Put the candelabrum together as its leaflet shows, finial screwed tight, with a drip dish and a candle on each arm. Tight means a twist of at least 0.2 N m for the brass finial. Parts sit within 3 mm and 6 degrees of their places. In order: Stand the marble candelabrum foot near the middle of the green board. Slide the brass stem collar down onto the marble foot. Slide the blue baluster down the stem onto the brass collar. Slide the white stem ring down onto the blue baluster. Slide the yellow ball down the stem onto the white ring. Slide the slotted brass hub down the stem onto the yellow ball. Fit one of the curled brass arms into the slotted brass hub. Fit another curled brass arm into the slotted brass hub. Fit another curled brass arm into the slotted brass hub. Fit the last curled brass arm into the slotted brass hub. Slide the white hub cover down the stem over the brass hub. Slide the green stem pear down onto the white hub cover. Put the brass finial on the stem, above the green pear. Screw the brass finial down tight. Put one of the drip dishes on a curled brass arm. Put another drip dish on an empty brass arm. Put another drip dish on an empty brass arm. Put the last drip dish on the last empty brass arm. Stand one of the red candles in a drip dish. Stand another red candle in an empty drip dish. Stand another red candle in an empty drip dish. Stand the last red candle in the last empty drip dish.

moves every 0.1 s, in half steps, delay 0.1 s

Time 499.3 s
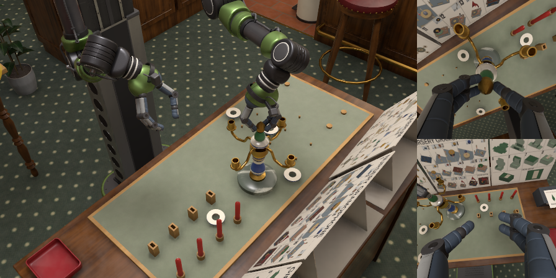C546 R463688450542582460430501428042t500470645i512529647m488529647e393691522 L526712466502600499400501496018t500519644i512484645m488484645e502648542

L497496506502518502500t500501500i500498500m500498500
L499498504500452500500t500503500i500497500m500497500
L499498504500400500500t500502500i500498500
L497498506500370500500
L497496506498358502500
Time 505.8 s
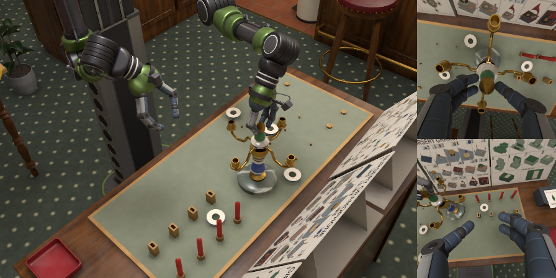C546 R463688450541582461430501428042t500470645i512529647m488529647e393691522 L527712466500600501453501412028t500523645i512478646m488478646e494668556

L498498502496356499500
L500496500496382499500t500496500
L500496500496426499500t500499500i500500499m500500499
L500498502498488498500t500495498i500502499m500502499
L497500504500552498500t500491497i500506498m500506498
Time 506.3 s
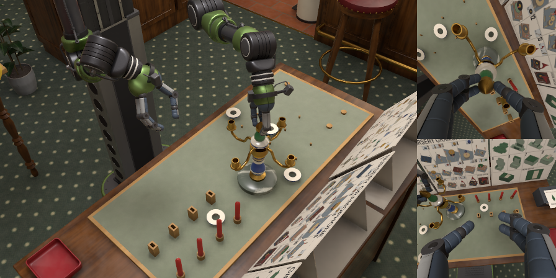C546 R463688450542582461430501428042t500470645i512529647m488529647e393691522 L527712466500600500521500402022t500520645i512482646m488481646e488673560

L497500504500600498500t500489496i500508498m500508498
L497500504500628500500
L497498504500642502500t500488496i500508498m500507498
L497498504500648502500
L497498506500650502500t500489496
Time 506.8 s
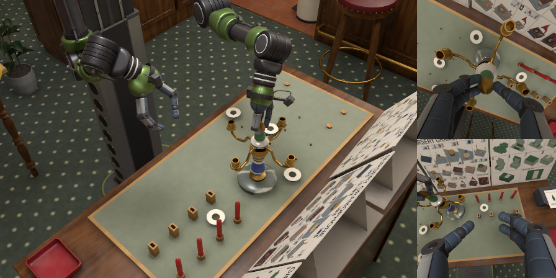C546 R463688450541582461430501428042t500470645i512529647m488529647e393691522 L527712466501600501442502418018t500519645i512484646m488484646e495667555

L497498506500650502500m500507498
L497498506499646504500
L499498506499642504500
L497498506501618504500t500495498i500504499m500504499
L497498506501580504500t500499500i500499500m500500501
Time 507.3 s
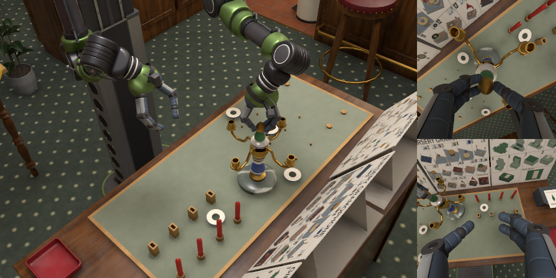C546 R463688450542582460430501428042t500470645i512529647m488529647e393691522 L527712466501600499400501504018t500519644i512484646m488484646e502648542

L497498506502542502500t500501500i500498500m500498500
Lt500503500i500497500m500497500
L497496506500506500500i500497500m500497499
L497496506i500498500
Li500498500
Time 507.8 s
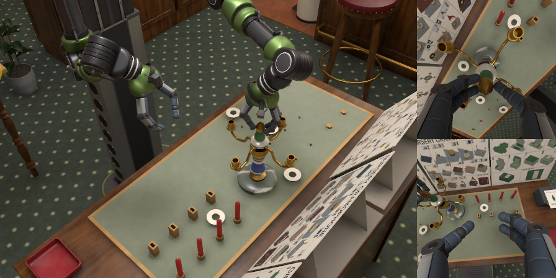C546 R463688450541582461430501428042t500470645i512529647m488529647e393691522 L526712466500600500403500522025t500522645i512480646m488480645e503643538

Lt500501500i500498500m500498500
L499498504500492500500t500501501i500498500m500498501
L501498504500456500500t500502501i500498500m500498501
L501498504500414500500
L499498504500380500500
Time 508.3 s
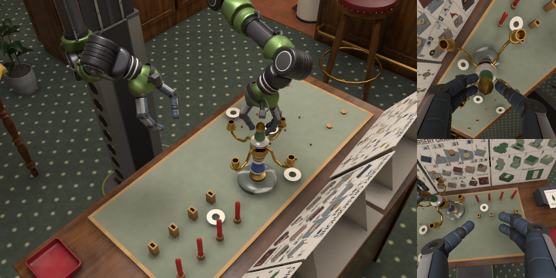C546 R463688450541582461430501428042t500470645i512529647m488529647e393691522 L527712466501600500400501503029t500524645i512477646m488478646e503648541

L497498506498362502500
L497496506498356502500
L497498506498352502500
L498496502498352502500
L498498502498354500500t500496500i500503500m500504500
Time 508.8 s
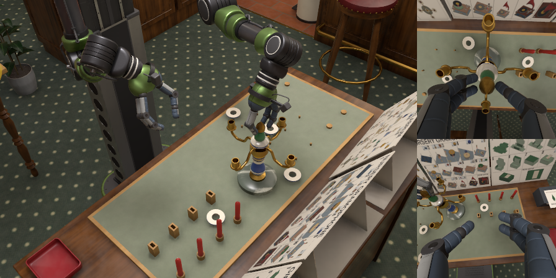C546 R463688450541582461430501428042t500470645i512529647m488529647e393691522 L527712466500600501444501417030t500524645i512477646m488477646e495667556

L498498500498356500500t500495500i500504500
L498498500496366499500t500495500m500504500
L500498500496404499500t500501500i500504500m500504500
L500498502496454497500t500497499i500501500m500501500
L499498504500520498500t500493498i500502499m500503499
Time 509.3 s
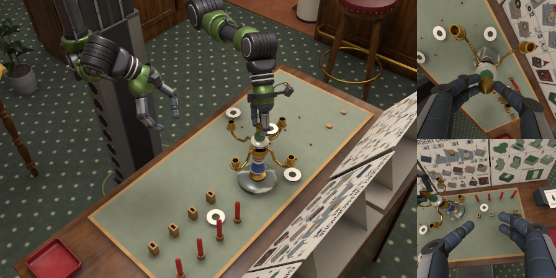C546 R463688450542582461430501428042t500470645i512529647m488529647e393691522 L527712466500600500521500402022t500521646i512482646m488482647e488673561

L497500504500576498500t500490497i500504499m500505498
L497500504500616500500t500493498i500503499m500504499
L497500504500638500500t500493497i500503499
L497498506500646502500t500492497i500504499m500505499
L497498506500650502500t500491497m500506498
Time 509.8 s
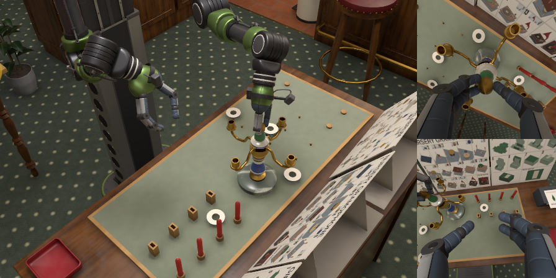C546 R463688450541582461430501428042t500470645i512529647m488529647e393691522 L527712466502600501451502413019t500519645i512483646m488483646e494668557

L497498506499650504500t500490496i500506498m500507497
L497498506499650504500t500489496
L497498506499646504500
L497496506499634504500t500492497i500504498m500505498
L497496506499600504500t500497500i500501500m500502500
